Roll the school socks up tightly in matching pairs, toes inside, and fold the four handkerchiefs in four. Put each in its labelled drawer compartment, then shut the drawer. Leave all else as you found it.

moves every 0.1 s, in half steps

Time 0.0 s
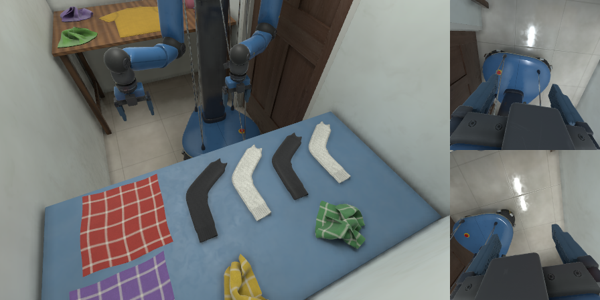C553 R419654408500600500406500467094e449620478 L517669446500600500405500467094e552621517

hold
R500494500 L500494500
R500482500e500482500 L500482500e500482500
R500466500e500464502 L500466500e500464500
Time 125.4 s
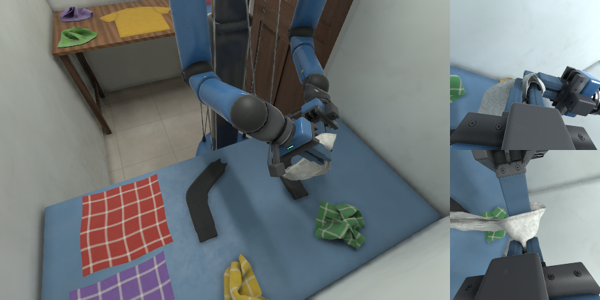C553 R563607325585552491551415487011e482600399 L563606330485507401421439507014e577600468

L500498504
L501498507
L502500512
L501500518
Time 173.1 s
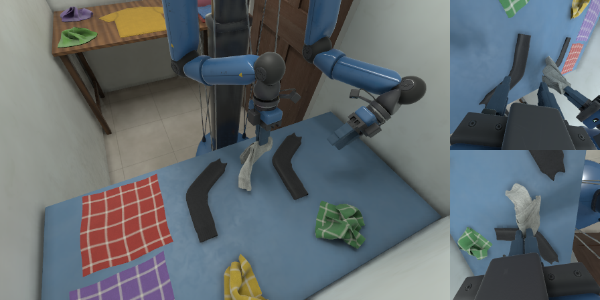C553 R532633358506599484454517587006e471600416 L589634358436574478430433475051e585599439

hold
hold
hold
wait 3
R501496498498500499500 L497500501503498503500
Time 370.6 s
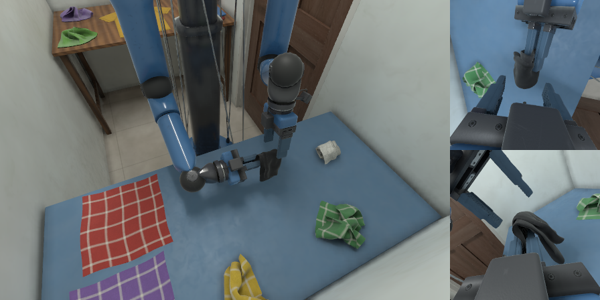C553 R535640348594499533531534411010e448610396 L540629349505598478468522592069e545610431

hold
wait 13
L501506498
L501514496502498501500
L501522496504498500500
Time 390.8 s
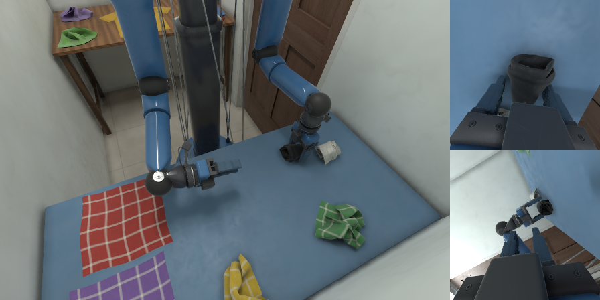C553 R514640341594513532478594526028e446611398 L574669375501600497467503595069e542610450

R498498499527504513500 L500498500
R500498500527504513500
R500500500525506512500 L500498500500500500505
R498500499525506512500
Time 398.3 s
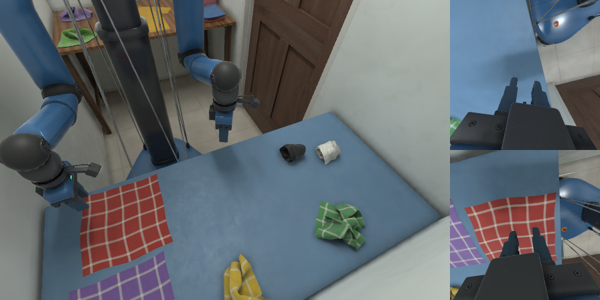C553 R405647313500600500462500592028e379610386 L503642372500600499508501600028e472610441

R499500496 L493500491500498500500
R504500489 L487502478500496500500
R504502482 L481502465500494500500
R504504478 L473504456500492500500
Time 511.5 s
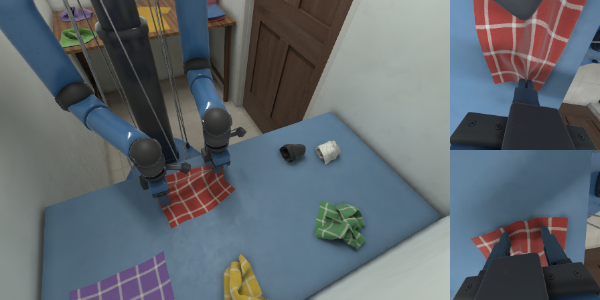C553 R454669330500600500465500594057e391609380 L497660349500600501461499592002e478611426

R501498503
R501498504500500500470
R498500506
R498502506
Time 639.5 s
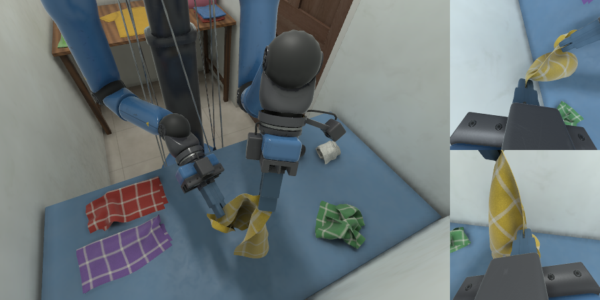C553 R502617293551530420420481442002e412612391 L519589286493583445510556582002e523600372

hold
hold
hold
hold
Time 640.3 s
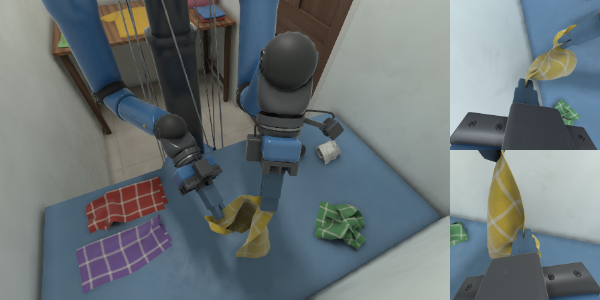C553 R501616292554533422426475438002e413612391 L521590286497583445506555583002e523600373

R492492487498484523500 L508508503501486496500
R493490485498482525500 L509510503502484494500
R493492485499482525500 L511512504502484494500
R492492487499482525500 L511510504502484494500
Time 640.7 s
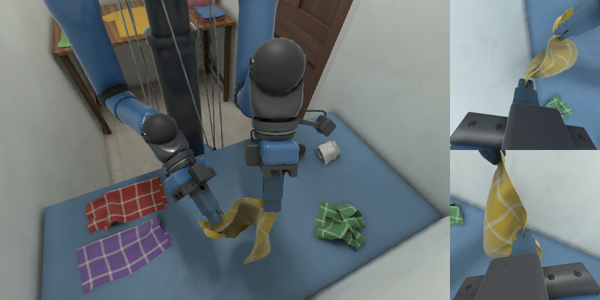C553 R499614288556543430441462429002e417612389 L523593287507584446499554584002e521601374

R492490487498482525500 L509510503502484494500
R493492485499482525500 L509512503502486494500
R495492485499480525500 L511512504502486494500
R495492485499480525500 L511512504502484494500
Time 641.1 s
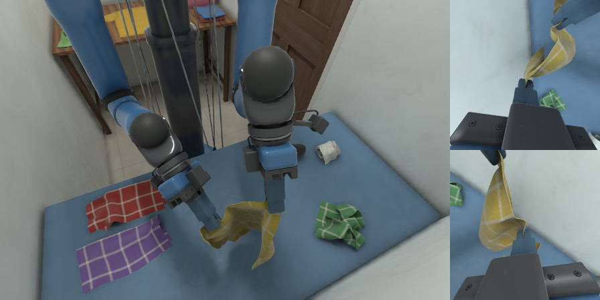C553 R498613285557554438460452422002e422613383 L525595288517584449491553584002e520601375

R493492485498482525500 L509512503500484494500
R494492487498482525500 L509512503500484494500
R494490487499482525500 L509512505502484494500
R495490485499482525500 L509512505501484496500
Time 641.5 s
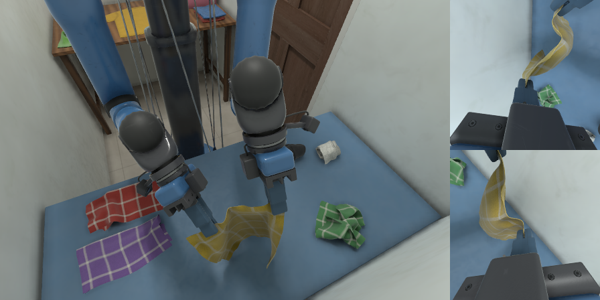C553 R497610282554564445481445418002e427612375 L527598289526584452484553583002e518602376

R495492485499482525500 L509514503501484496500
R495492485499482525500 L509514503502486494500
R497490486498482525500 L509514503502486494500
R497490486498482525500 L509514505502484494500
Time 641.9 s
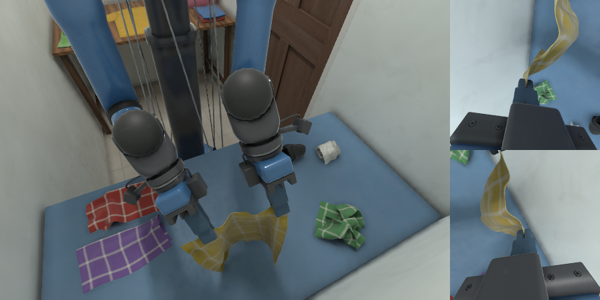C553 R495609279548573451504443418002e432610365 L529601289535583457476553581002e517602377

R495490485499482525500 L509514505502484494500
R497490486499482525500 L509514505502484494500
R496492488500484523500 L509512503501486496500
R498492489499486521500 L508512503501488496500
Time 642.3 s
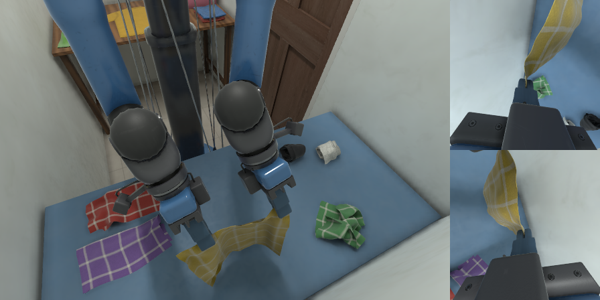C553 R494607276540581457525445420002e437607357 L531605290543582462469553579002e516602377

R499492491498488516500 L506508502501490496500
R499494496499492510500 L503506503501494498500
R499496497501496504500 L501502503500496500500
hold
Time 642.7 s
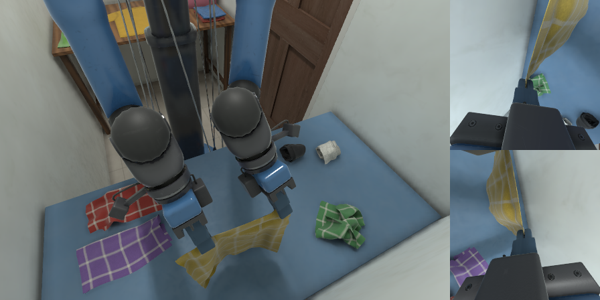C553 R494606274537583459533447422002e440605353 L532606291546582464466553578002e516602377

hold
L500500500
hold
hold
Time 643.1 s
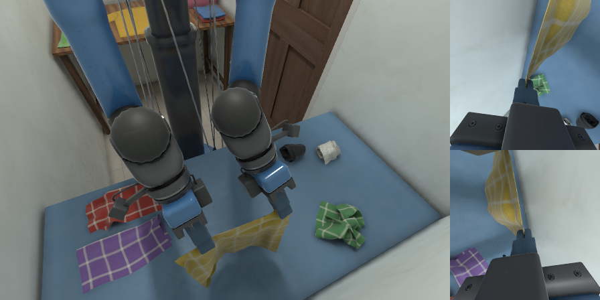C553 R494606274537583459532447422002e440605353 L532606290545582464466553578002e516602377

R499500502
hold
hold
hold
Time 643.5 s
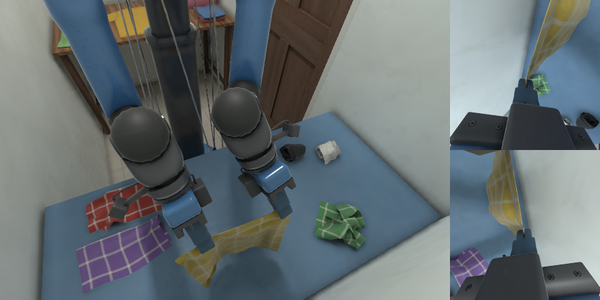C553 R494606275537583459532447422002e439605353 L532606290545582464466553578002e516602377

hold
hold
hold
hold
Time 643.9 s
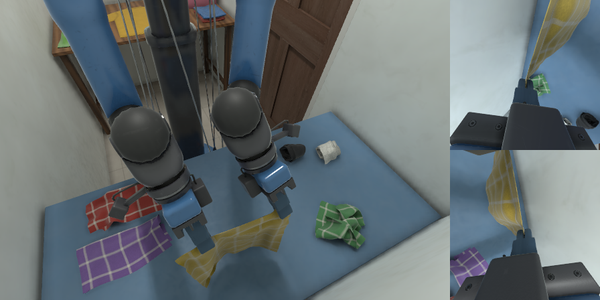C553 R494606275537583459532447422002e439605353 L532606290545582464466553578002e516602377

hold
hold
R503510503499498502500 L503510503
R506520506 L504520508499502502500
R507530511501500504500 L506530513501504504500
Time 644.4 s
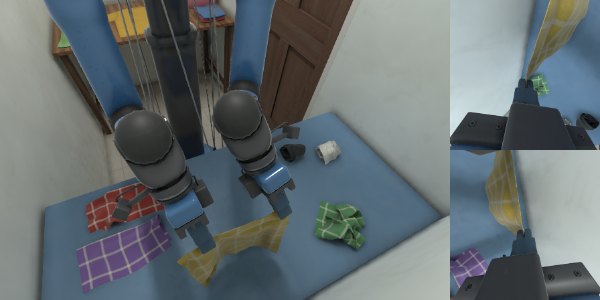C553 R495608275536584459533447422002e439606354 L532608291545582464467553578002e517603379

R508536518 L508536518500504506500
R508538531499502504500 L511538529
R507536539 L509536539499502504500
R501534545499500502500 L503534546499502504500
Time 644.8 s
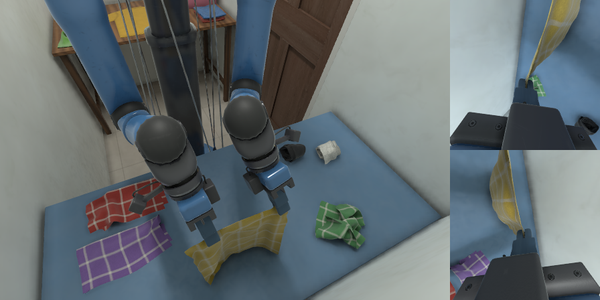C553 R497617281534585458534448422002e437608361 L535617297541583463467552579002e519607388

R496534547 L496534547499502504500
R490536545 L490536545
R486538540 L486538540499500502500
R484540539 L485540537499500502500
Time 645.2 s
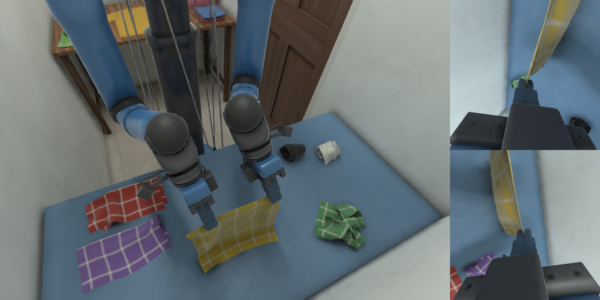C553 R495624290533585458534448422002e431611371 L533623306539584462467552579002e520611401

R482540538 L484540539
R482540538 L484538539499502502500
R482540538 L482540538
R482538538 L482540538499500502500
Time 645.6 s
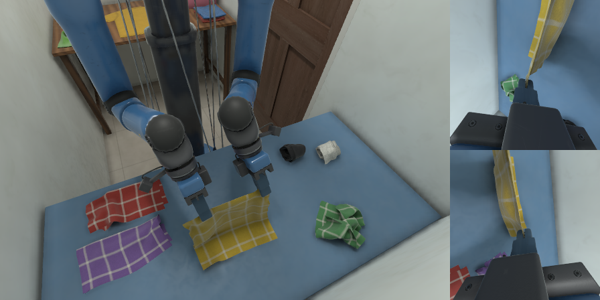C553 R491634299533585458534448422002e423613381 L529634316537584461467552579002e521612412

R482540538 L482540538499500502500
R482540538499500502500 L482540538
R482540538 L482540538499502502500
R483540536 L485540537499502504500
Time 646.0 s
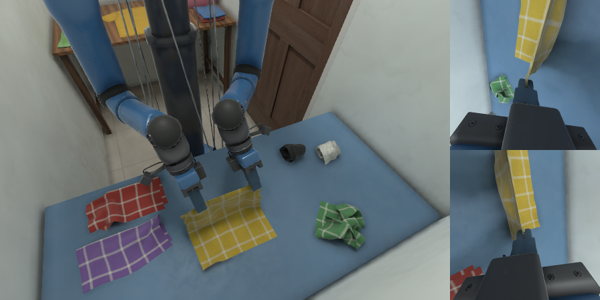C553 R487643308533585458534448422002e415612390 L525643324536584460467552579002e524613423

R483540536499502502500 L485540537
R483540536 L484540539499500502500
R485540537497500501500 L484540539
R482540538 L485540537497502501500
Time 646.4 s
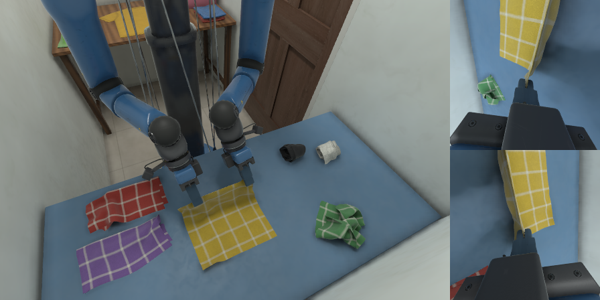C553 R484652316531585457534447422002e408611396 L522652333535584459466552578002e527612432

R482540538 L483540536
R482538538499502502500 L482538538
R481538540497502501500 L484538539499500502500
R481538540497502501500 L483538541497502503500
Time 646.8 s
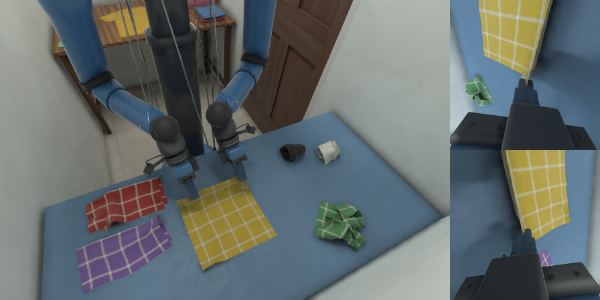C553 R480660324530584456534447422002e399608401 L519659340534584458467553578002e532610439

R481536540497502503500 L483536541497502503500
R485530537 L484532539497502503500
R486528533497500501500 L486526533
R488522528 L489520526499502502500
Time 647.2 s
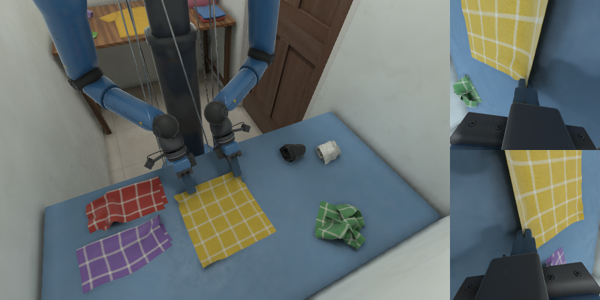C553 R476668333529584453534445423002e392606401 L515668350532583455467555577002e538608443

R491514520499500502500 L491516518
R495506509 L496508511499500502500
hold
hold
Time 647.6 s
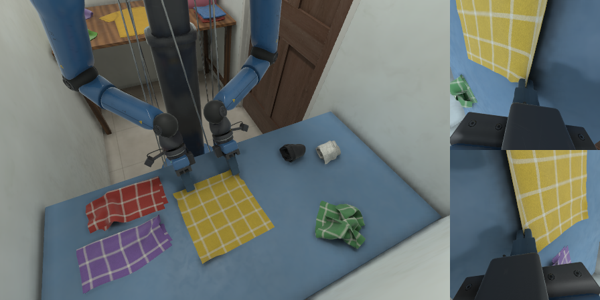C553 R475670336528584453534445423002e389605401 L514670352531583454467555577002e540607444

hold
R503494497503500503500 L501496496504500501500
R505488491507502505500 L503490492508498503500
R507482486511502506500 L506484489512496502500
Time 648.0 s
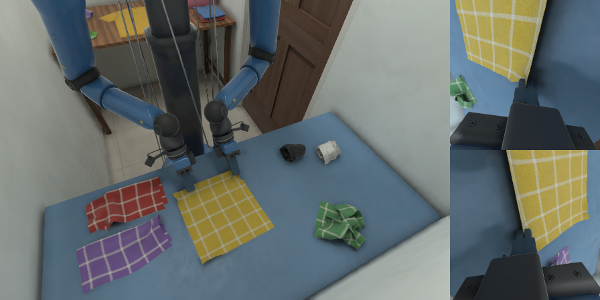C553 R475669335527585454534447422002e391606400 L514669352530584456467553578002e538608444

R511478483512500508500 L507480486514496503500
R512474479513500511500 L509476482516496504500
R511472474516500510500 L509474480518496504500
R511470474516500510500 L510470478517496506500
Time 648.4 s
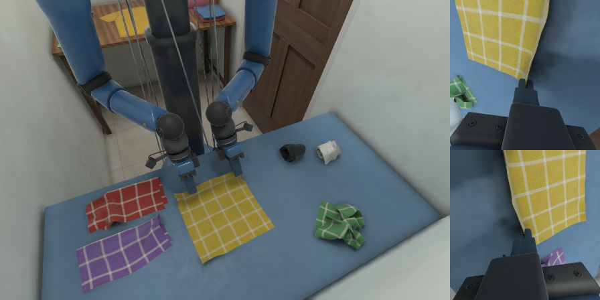C553 R478664331521590462537457418002e401609398 L515664348529589466463543582002e532610439

R513468475516500508500 L511470476517498506500
R514468473514498507500 L513472475515498505500
R514470473514498507500 L514470473513498507500
R514472473514498507500 L514472473514498507500
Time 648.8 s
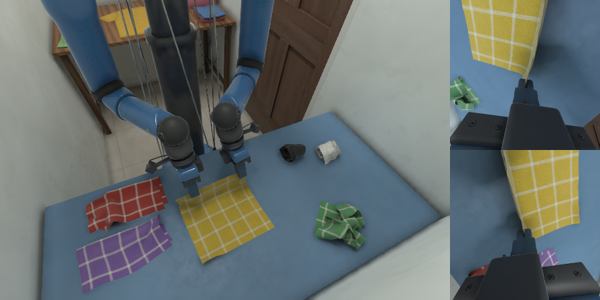C553 R481656324516595475540470413002e412612391 L518657342525595479460530587002e526612431

R515474471514498507500 L514474473515498505500
R515476469513498507500 L515478471513498505500
R516478467511498506500 L515480469511498506500
R516480467509500505500 L515482469509498505500
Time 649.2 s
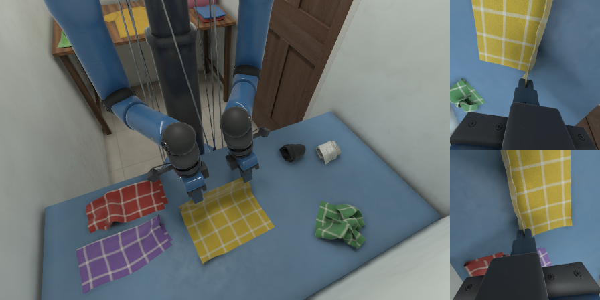C553 R484651317511598484543481412002e423613382 L522652336520597489457519588002e523613419

R518482466509500505500 L517482470509498503500
R518486468507498505500 L517486470508498503500
R515488469508498503500 L515488471506498502500
R511490476506500502500 L512492479506500502500
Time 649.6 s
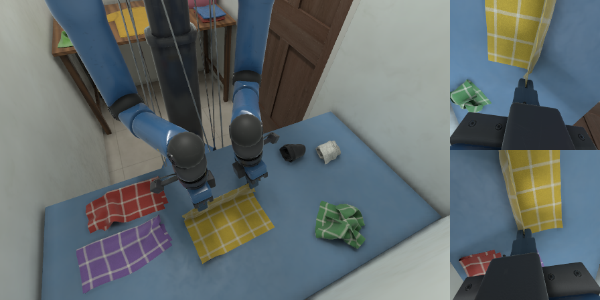C553 R488648310508599490544488411002e431611373 L525649329518598495456513589002e522612409

R508494484504500501500 L507494486504500501500
R505496493 L503496492
hold
hold
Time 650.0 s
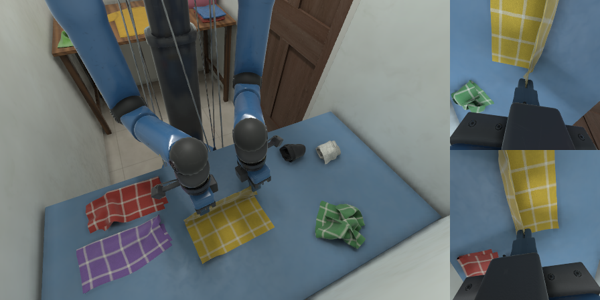C553 R489647308508599492544490411002e433611370 L526648327518598496456511589002e522612406

L500500500
L500500500502500501500
R501500498 L501500498
R504502495502500501500 L504500495501500503500
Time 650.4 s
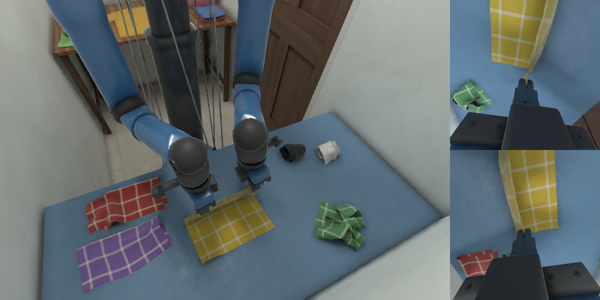C553 R489647308508599492544489411002e433611370 L526648327518598497456510589002e522612405

R506504489504500501500 L505502491503500503500
R509506482505500504500 L508506484505500504500
R513508477507498505500 L512510479508498503500
R514512473509498505500 L513512475509498503500
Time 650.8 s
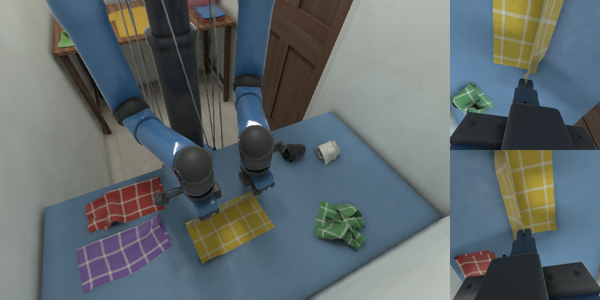C553 R491648304506600496545494411002e437609365 L528650323515599501455506589002e522611400

R514514473509500505500 L513514475509500505500
R513516475509500503500 L513514475508500507500
R513518477509498503500 L513516477508498507500
R513520477509498505500 L512518479508498507500
